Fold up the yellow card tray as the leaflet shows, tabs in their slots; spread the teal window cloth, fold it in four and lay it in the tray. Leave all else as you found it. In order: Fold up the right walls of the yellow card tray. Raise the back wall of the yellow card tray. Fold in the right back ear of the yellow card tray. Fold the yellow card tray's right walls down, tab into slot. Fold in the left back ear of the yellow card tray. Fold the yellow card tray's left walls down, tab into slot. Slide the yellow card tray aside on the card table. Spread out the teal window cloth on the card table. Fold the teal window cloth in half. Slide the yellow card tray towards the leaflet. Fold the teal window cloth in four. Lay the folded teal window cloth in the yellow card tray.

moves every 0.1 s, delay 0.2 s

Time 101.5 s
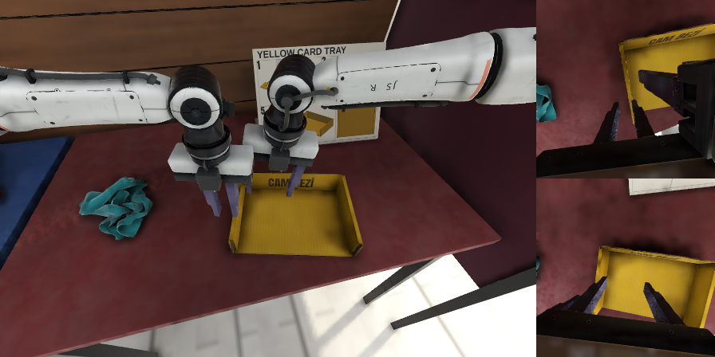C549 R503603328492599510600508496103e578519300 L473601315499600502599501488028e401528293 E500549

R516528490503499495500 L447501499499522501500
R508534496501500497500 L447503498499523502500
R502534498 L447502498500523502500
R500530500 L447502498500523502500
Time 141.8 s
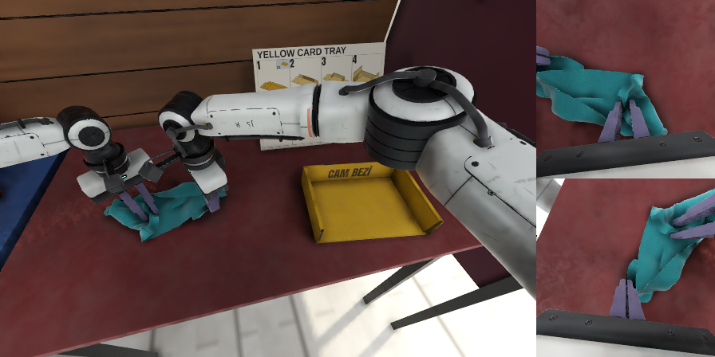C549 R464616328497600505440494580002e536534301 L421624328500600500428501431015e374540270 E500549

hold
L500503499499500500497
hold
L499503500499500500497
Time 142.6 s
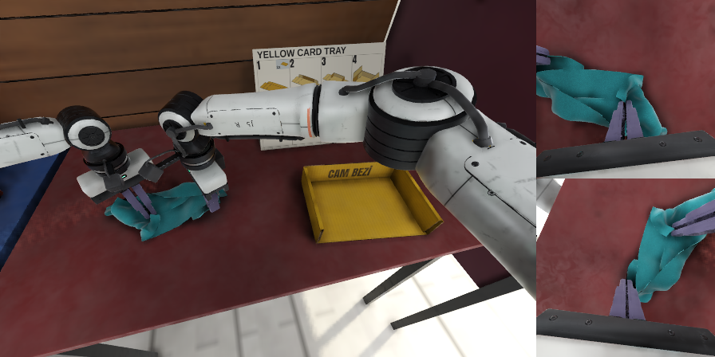C549 R464616328497600505440494580002e536534301 L421624328500600500428501431002e374540270 E500549

L499502499
L497493498
L494483497500500500505
L492476496
L493475496
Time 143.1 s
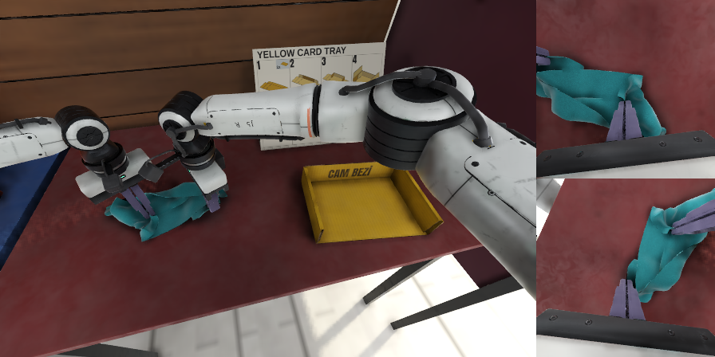C549 R464616328497600505440494580002e536534300 L420621327500600500428501431002e373539268 E500549

L495484498
L498495499
hold
hold
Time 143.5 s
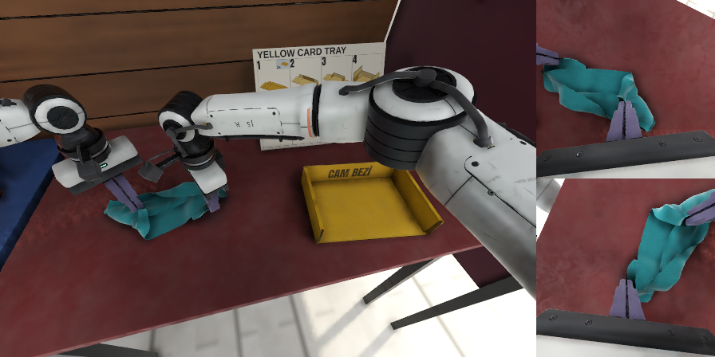C549 R464616328497600505440494580002e536534300 L417613326500600500428501431002e372537266 E500549

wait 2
R508486498499488500500 L500486498499493500490
R515471495499477499500 L500473496499485500500
R518465494499474498500 L500468495500482501500
R518466494499474498500 L500469495500482500500e499488497
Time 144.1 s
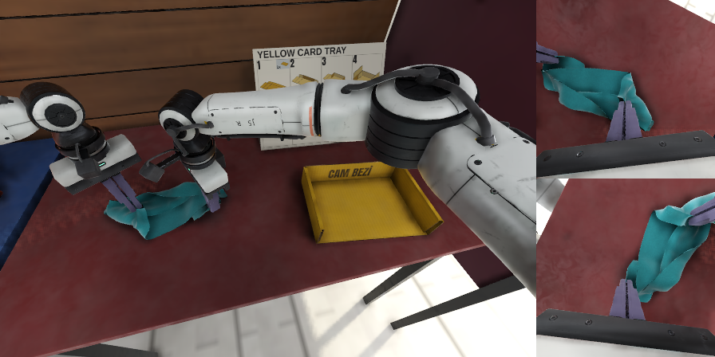C549 R466612327497600504431495572002e540530301 L417609325501600500434500425002e371535265 E500549

R517466494499474498500 L500469496500483500500
R518466494499474498500 L500469495499483500500
R518467494499474498500 L500469495500482500500
R518467495499473498500 L500469495500482500500
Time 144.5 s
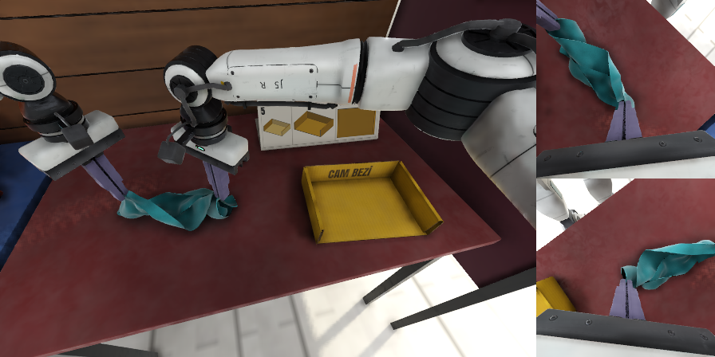C549 R474597325498600502408497539002e548522302 L417595323500600501456501410002e371531264 E500549

R518466495500473498500 L501468495500482500500
R518467495501474498500 L500468496501482499500
R518468495501474498500 L500469496501483499500
R517468495501474498500 L500469496501483499500e501487498
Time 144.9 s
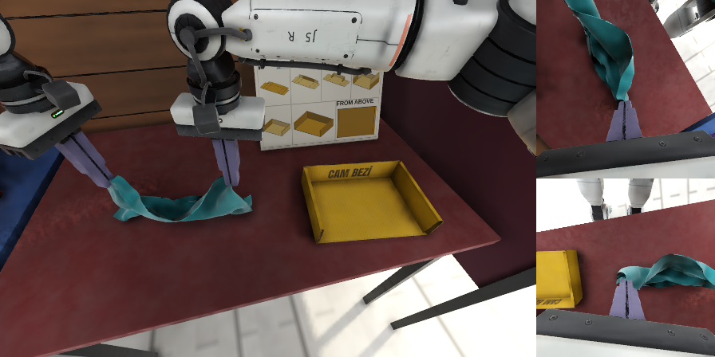C549 R482581322499600502400500499002e556515301 L417581321500600502483502402002e370527262 E500549

R517468496502474498500 L501468497502482500500
R518468496502474498500 L501468497503482500500
R518468495502474498500 L500468496502483499500
R517468495502474498500 L500468497502483499500
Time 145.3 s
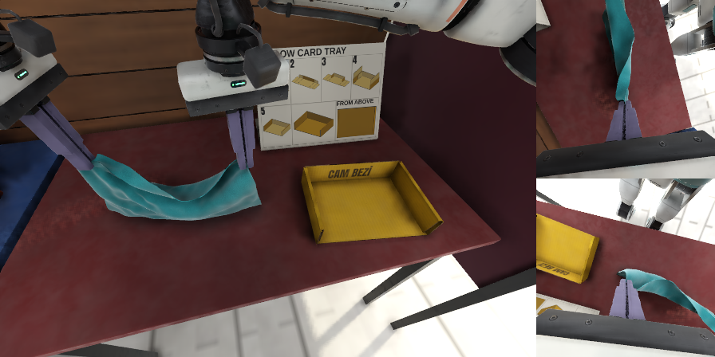C549 R490567320501600505408503460002e563509299 L418567319501600505510505401002e371522261 E500549

R517467496503474498500e515484491 L500468497503482499500
R516470496502476498500e515480488 L500470497503483499500
R510482497501485499500e509485491 L500481498501490499500
R503495499 L500494499
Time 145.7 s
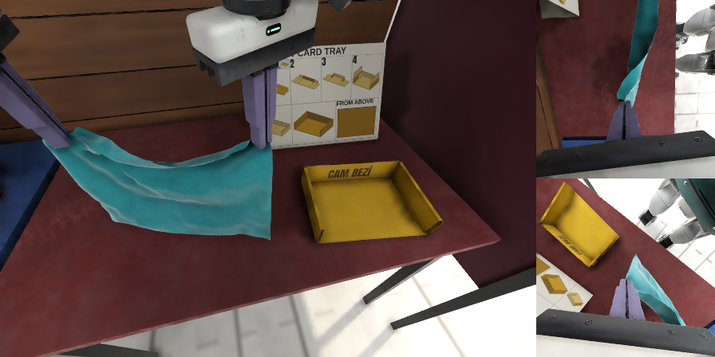C549 R498553318500600510431507428002e570502295 L417553318500600510536509407002e372517261 E500549

R500500501
hold
hold
hold
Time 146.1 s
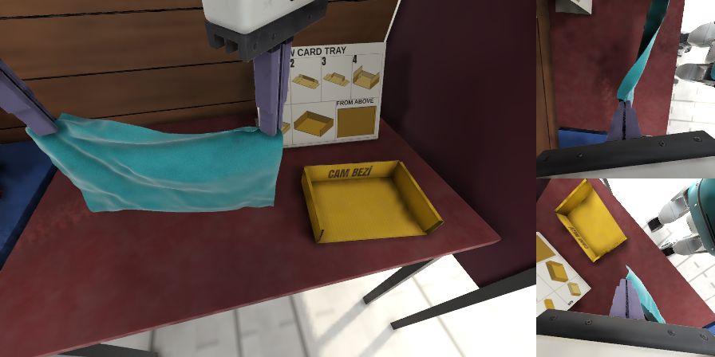C549 R499550318500600510438508422002e571500294 L418549317501600510541509409002e372517261 E500549

hold
hold
hold
hold
